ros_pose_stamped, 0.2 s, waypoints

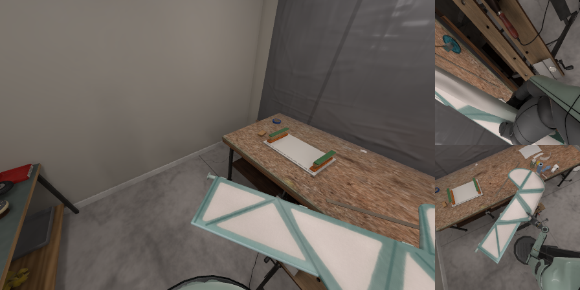R 121 -482 1154, 65 -67 36, 29 -21 -93, 11, tips 19 47 147, 27 76 151, 4 77 152, -17 76 147. Base. Head -8 37. Camera 118 -14 1818, 79 -11 -61, -14 -99 0
pose: {position: {x: 0.1211, y: -0.4816, z: 1.1543}, orientation: {x: -0.198, y: 0.530, z: -0.754, w: 0.335}}
gripper: {position: 0.0107}
thumb: {thumb_x: 0.0193, thumb_y: 0.0466, thumb_z: 0.1469}
index: {index_x: 0.0270, index_y: 0.0757, index_z: 0.1514}
middle: {middle_x: 0.0044, middle_y: 0.0771, middle_z: 0.1517}
ring: {ring_x: -0.0171, ring_y: 0.0759, ring_z: 0.1471}
base: {forward: 0.0000, left: 0.0000, turn_left: 0.000}
head: {pan: -0.139, tilt: 0.652}

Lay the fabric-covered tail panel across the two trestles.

pose: {position: {x: 0.1211, y: -0.4809, z: 1.1593}, orientation: {x: -0.183, y: 0.506, z: -0.768, w: 0.348}}
gripper: {position: 0.0000}
thumb: {thumb_x: 0.0237, thumb_y: 0.0749, thumb_z: 0.1345}
index: {index_x: 0.0264, index_y: 0.0501, index_z: 0.1419}
middle: {middle_x: 0.0056, middle_y: 0.0595, middle_z: 0.1450}
ring: {ring_x: -0.0154, ring_y: 0.0658, ring_z: 0.1436}
base: {forward: 0.0055, left: 0.0000, turn_left: 0.015}
